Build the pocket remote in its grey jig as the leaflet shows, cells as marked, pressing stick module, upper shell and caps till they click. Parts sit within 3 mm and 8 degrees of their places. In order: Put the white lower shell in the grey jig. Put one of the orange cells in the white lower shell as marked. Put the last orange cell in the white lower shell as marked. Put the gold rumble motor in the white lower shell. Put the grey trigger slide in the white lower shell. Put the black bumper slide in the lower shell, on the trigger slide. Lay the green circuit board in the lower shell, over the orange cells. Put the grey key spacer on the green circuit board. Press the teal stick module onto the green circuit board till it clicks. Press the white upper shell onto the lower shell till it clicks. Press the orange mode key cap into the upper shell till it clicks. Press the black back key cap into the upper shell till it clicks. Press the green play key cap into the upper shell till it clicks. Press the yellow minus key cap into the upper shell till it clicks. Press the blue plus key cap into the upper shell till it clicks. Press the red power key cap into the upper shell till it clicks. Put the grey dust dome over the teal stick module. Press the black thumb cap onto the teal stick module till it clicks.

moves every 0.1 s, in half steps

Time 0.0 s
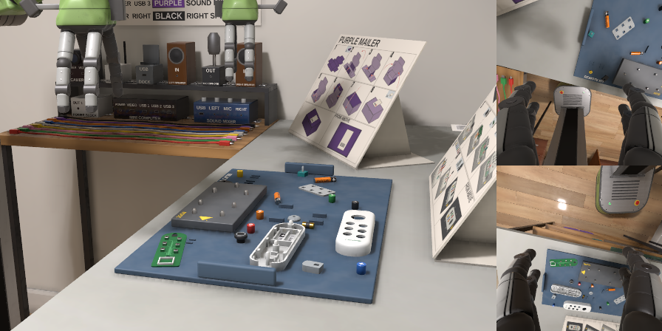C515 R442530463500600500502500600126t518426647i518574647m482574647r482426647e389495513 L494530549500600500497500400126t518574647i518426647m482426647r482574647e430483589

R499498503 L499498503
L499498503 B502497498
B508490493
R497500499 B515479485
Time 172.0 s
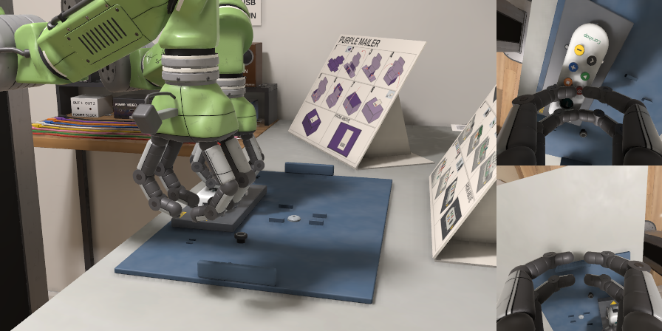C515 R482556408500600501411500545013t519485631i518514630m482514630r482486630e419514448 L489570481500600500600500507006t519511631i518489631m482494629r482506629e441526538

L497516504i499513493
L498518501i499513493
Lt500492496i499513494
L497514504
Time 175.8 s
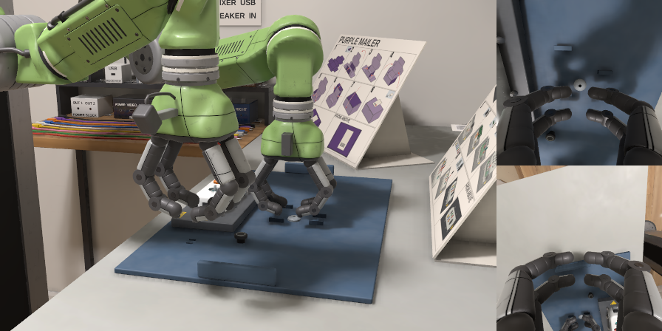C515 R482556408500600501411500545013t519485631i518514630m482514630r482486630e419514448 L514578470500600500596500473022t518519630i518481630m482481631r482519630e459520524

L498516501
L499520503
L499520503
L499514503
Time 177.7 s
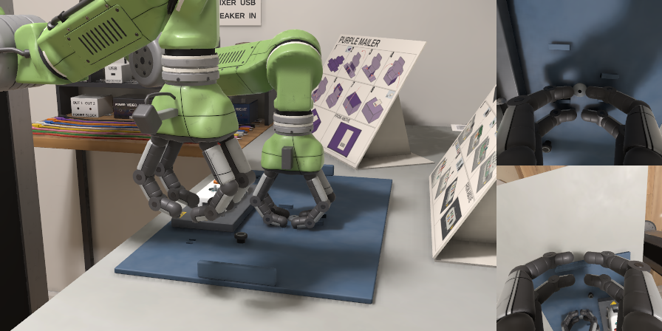C515 R482556408500600501411500545013t519485631i518514630m482514630r482486630e419514448 L514582470500600500596500473014t519515630i518485630m482490629r482510629e459522524

hold
Li500506498
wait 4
L499498503
L499494503
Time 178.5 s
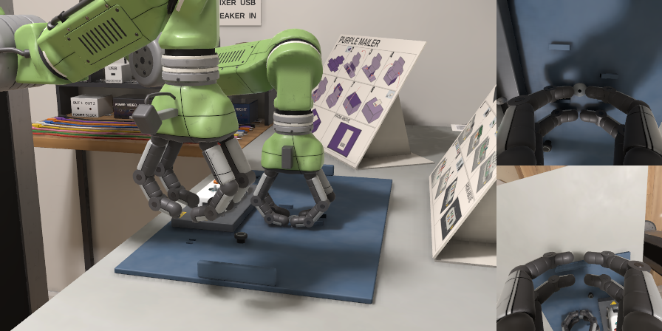C515 R482556408500600501411500545013t519485631i518514630m482514630r482486630e419514448 L514582470500600500596500473013t519515630i518485631m482491628r482509628e459522524

L495482503
L486466502499498498500
L469456505499492498500t500494497i500508496m500503499r500496499
L449452508500488500500i500509496m500504498
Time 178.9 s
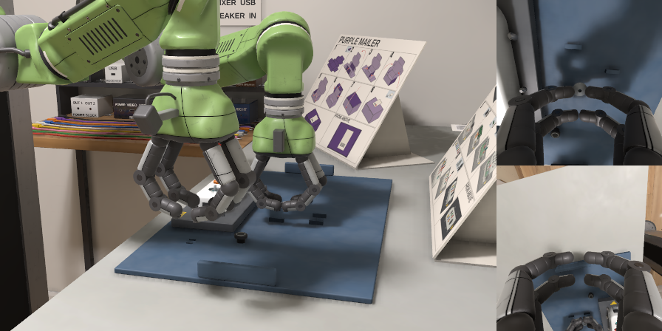C515 R482556408500600501411500545013t519485631i518514630m482514630r482486630e419514448 L511576470501600500597499476013t519515631i518486631m482492628r482508628e456522525

L436454510501484502500t500493497i500510495m500505498r500495498
L430458511501482502500
L426466512501480502500
L422476512501480502500
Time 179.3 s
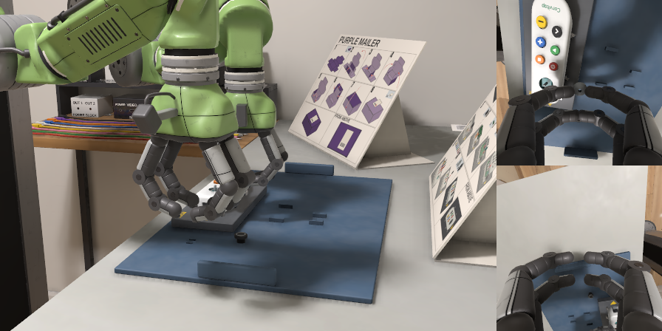C515 R482556408500600501411500545013t519485631i518514630m482514630r482486630e419514448 L494567473501600499600499490013t519515631i518486631m482494628r482506628e447523530

L427488510501482502500
L444498508501486502500
L465504505501492502500
L482506504
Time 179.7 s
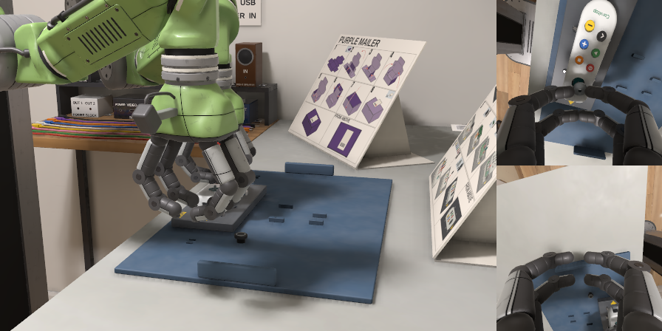C515 R482556408500600501411500545013t519485631i518514630m482514630r482486630e419514448 L484566474501600500600499499013t519515631i518486631m482494628r482506628e441524534

L493504503501498502500
hold
hold
hold
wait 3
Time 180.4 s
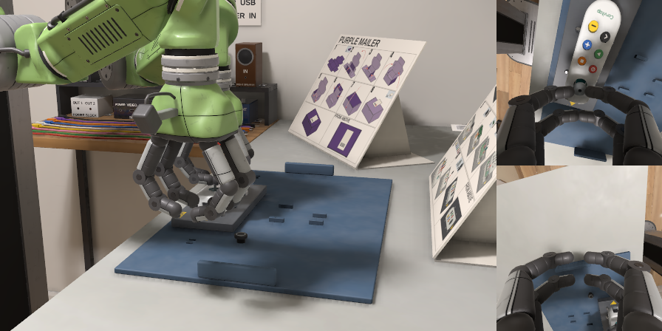C515 R482556408500600501411500545013t519485631i518514630m482514630r482486630e419514448 L484567474500600500600500500013t519515631i518486631m482494628r482506628e441525535

hold
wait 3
L499504503e501498502
L501510502e501500502
L501512502e501504502
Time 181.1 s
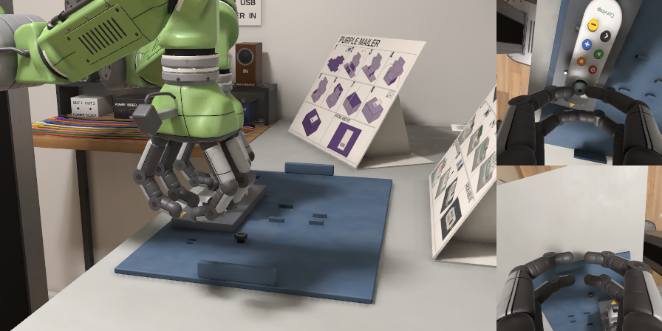C515 R482556408500600501411500545013t519485631i518514630m482514630r482486630e419513448 L484568474500600500600500500013t519515631i518486631m482494628r482506628e441524535

L499510503e499504503
L499510503
L498510501t499493496i500510496
L498508501
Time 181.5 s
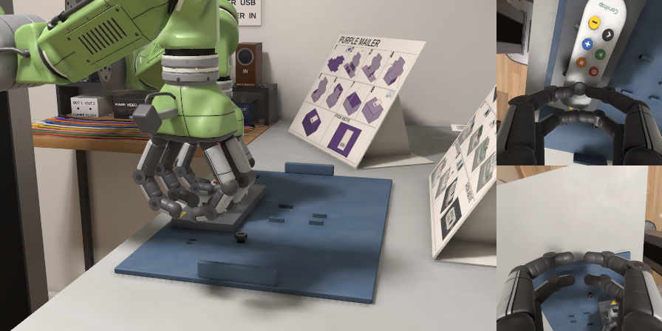C515 R482556408500600501411500545013t519485631i518514630m482514630r482486630e419514448 L484571474500600500600500500013t518514631i518486631m482494628r482506628e440525535

L499506503
hold
hold
Rt500497499i500503500m500503500r500497500 L499502503t500495497i500508497m500502499r500498499
R500500504498502501500t500495499i500505500m500505500r500495500 L499500503t500498499i500503499m500501500r500499500
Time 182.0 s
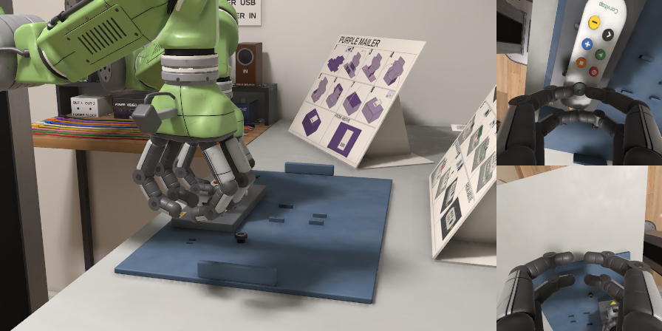C515 R482556408500600501411500545013t519485631i518514630m482514630r482486630e419514448 L484571474500600500600500500013t518514631i518486631m482494628r482506628e441525535

R505498515498512501500t500496500 L497498504t500501500i500499500m500499500r500501500
R510498531500526500500 L497496504t500502500m500499500r500501500
R518504553499546498500 L498488501t500503500i500497500m500498500r500502500
R527512571499566498500 L500480504t500504500i500495500m500492501r500508501
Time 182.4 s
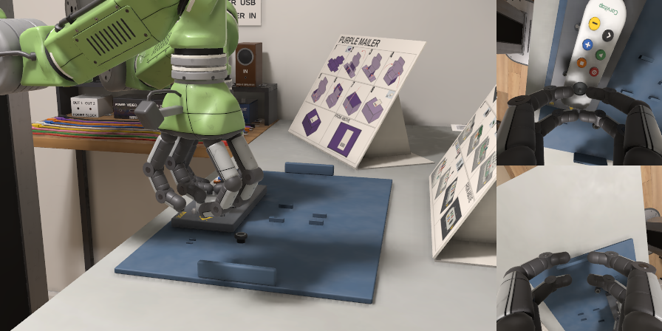C515 R485557414500600500421500562022t519481631i518519630m482519630r482481630e419516450 L484570474500600500600500500016t518516631i518484631m482492628r482508628e440525535

R529520581502576499500 L507476521t500502500i500497500m500491502r500509502
R531526585502580499500e510526517 L517474541
R534532588500582500500e511526519 L531474567i500501499m500496501r500504501
R532538587500582500500 L541476589
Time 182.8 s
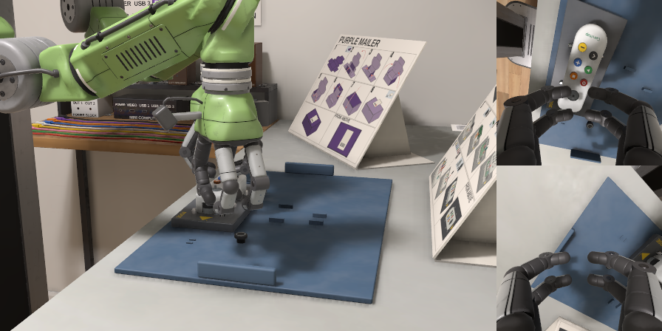C515 R492563432500600499469501595023t519481631i518519630m482519630r482481630e421522454 L488564482500600500600500499021t518518631i518482631m482484630r482516630e440523539

R530540583501578497500 L546478600
R528538575501570497500 L547480602
R520534557502552499500 L547484602
R512526536502534499500 L547486602
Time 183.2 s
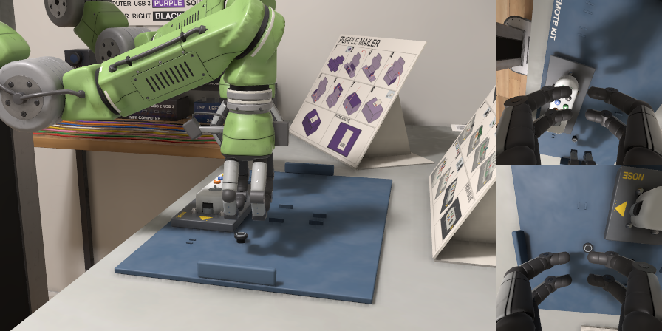C515 R498571448499600499518501598023t519481631i518519630m482519630r482481630e424529458 L498560504500600499600500500020t518518631i518482630m482483630r482517630e438520547

R506516517502518499500 L547486602502500499500
R501508506501508497500 L548486603
L548488603
L548490603
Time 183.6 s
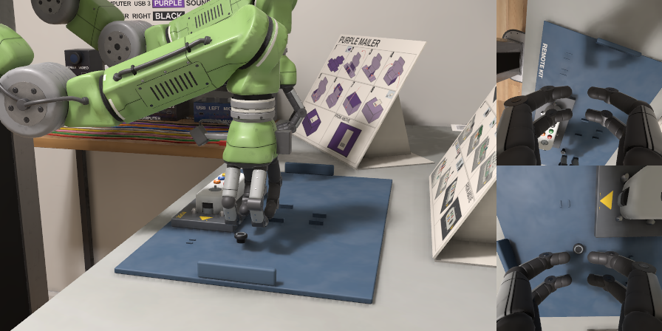C515 R499574450500600500527500596023t519481631i518519630m482519630r482481630e424530458 L509557526500600499600500499020t518518631i518482630m482483630r482517630e439517551

L548490603
L549492601
L547496595
L540498585
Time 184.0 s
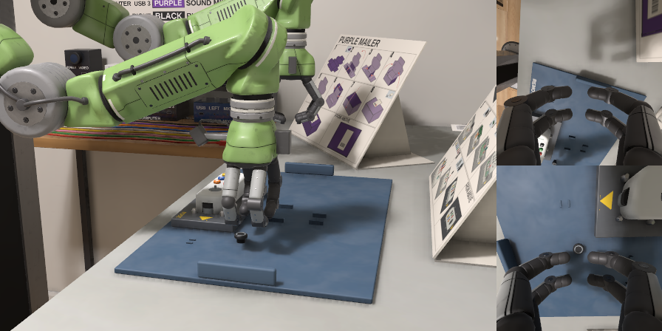C515 R499574450500600500527500596023t519481631i518519630m482519630r482481630e424530458 L518556545500600499600500500020t518518631i518482630m482483630r482517630e446514554

L530500565
L519502542
L508504523
L502502510
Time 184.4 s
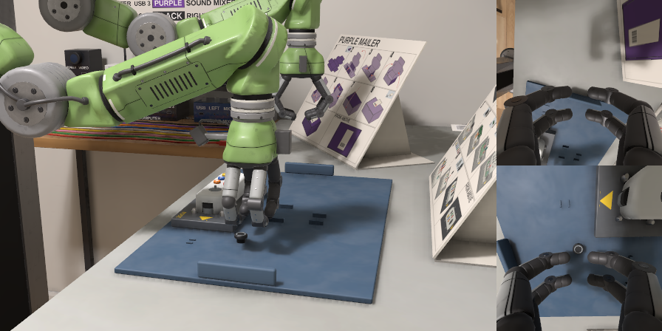C515 R499574450500600500527500596023t519481631i518519630m482519630r482481630e424530458 L524556557500600499600500499020t518518631i518482630m482483630r482517630e450514556

hold
L498500501
hold
hold
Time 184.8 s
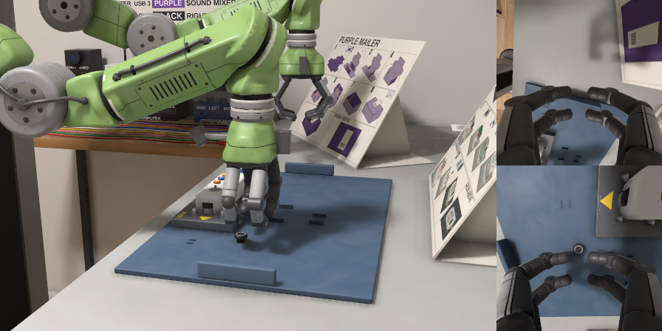C515 R499574450500600500527500596023t519481631i518519630m482519630r482481630e424530458 L524557558500600500600500499020t518518631i518482630m482483630r482517630e450514556

hold
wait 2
R498500496 L496498497
hold
hold
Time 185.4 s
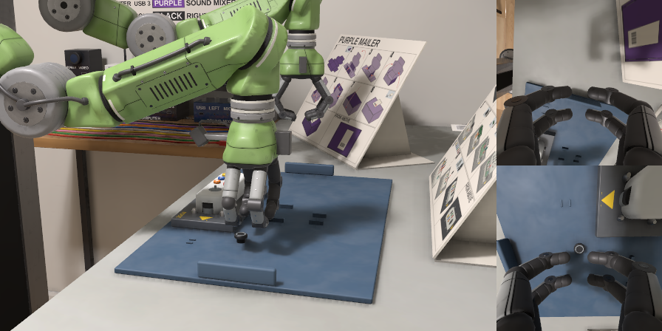C515 R499574450500600500527500596023t519481631i518519630m482519630r482481630e424530458 L524557558500600500600500500020t518518631i518482630m482483630r482517630e450514556

hold
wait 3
R496516502
R497532504501500502500
R499526503
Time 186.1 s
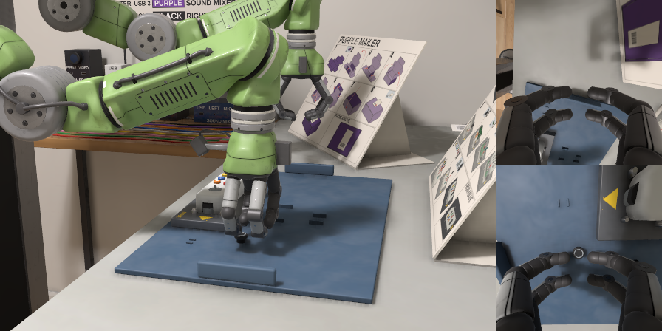C515 R499578450499600500527500596023t519481631i518519630m482519630r482481630e424532458 L524557558500600500600500500020t518518631i518482630m482483630r482517630e450514556

R498512501
R498506501
R498504501
hold
R497500499
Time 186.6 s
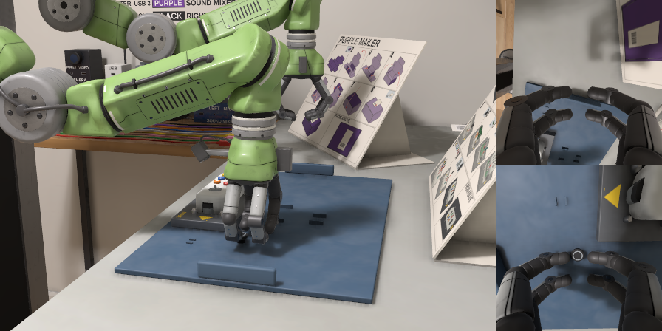C515 R499580451499600500527500596023t519481631i518519630m482519630r482481630e424532458 L524557558500600500600500500020t518518631i518482630m482483630r482517630e450514556

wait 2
R497500499t500504500i500498500m500497500r500503500
Rt500506500i500495500m500495500r500505500
Rt500506500
R500500500i500495500m500495500r500505500
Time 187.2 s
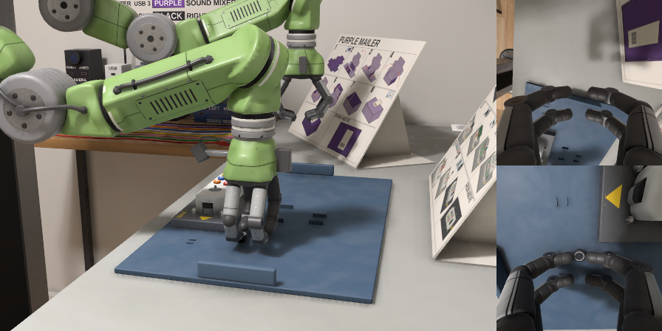C515 R499580450499600500527500596015t519485631i518516630m482516630r482484630e424532458 L524557558500600500600500500020t518518631i518482630m482483630r482517630e450514556

Rt500498500i500500501m500495500r500505500
Rt500499499i500499499m500499499r500501499
Rt500501498i500496498m500498498r500502498 L499500498
R497500499t500503498i500495497m500497498r500503498
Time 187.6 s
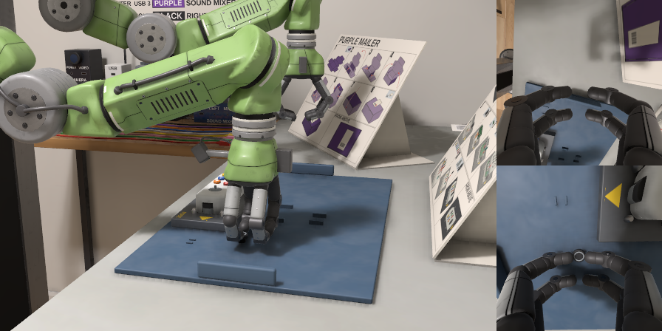C515 R499580450499600500527500596013t519485630i518515630m482512629r482488629e424532458 L524557558500600500600500500020t518518631i518482630m482483630r482517630e450514556

Rt500504499i500494498
Ri500493498m500497499r500503499
R497494499t500505498i500492497m500496499r500504499
R496488502t500506497i500490495m500496498r500504498
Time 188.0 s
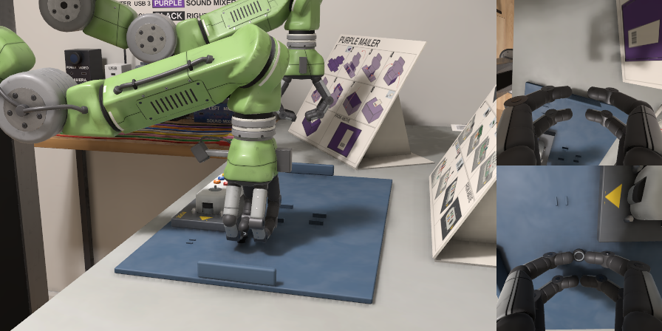C515 R499580450499600500527500596013t519486631i518515631m482509628r482491628e424532458 L524557557500600500600500500020t518518631i518482630m482483630r482517630e450514556

R495476509t500507496i500490495m500496498r500504498
R492464521
R485456538
R478454552
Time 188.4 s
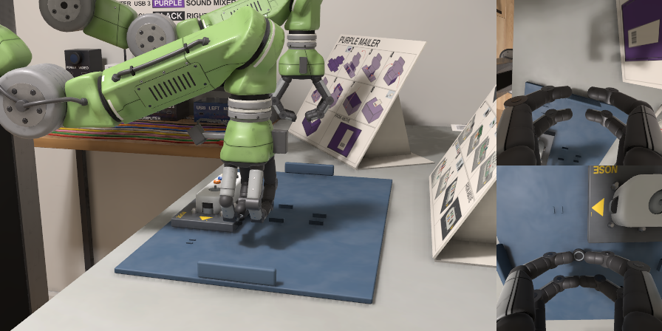C515 R498574454500600500527500596013t519486631i518514631m482506627r482494627e423531459 L524557557500600500600500500020t518518631i518482630m482483630r482517630e450514556

R477456559
R476462562
R472472564
R472482564
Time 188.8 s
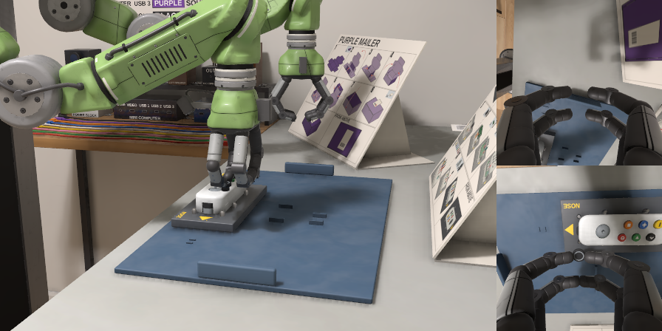C515 R492565468500600499527500596013t519486631i518514631m482506627r482494627e419528462 L524557558500600500600500500020t518518631i518482630m482483630r482517630e450514556

R479492554
R484500541
R489504523
R493504510
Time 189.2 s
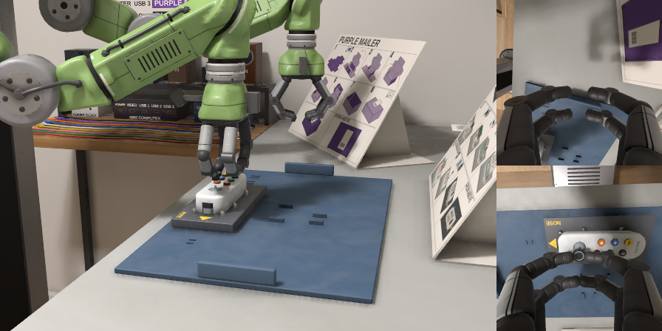C515 R489564477500600499527501596013t519486631i518514631m482506627r482494627e417528464 L524557558500600500600500500020t518518631i518482630m482483630r482517630e450514556

hold
hold
hold
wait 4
R497504499
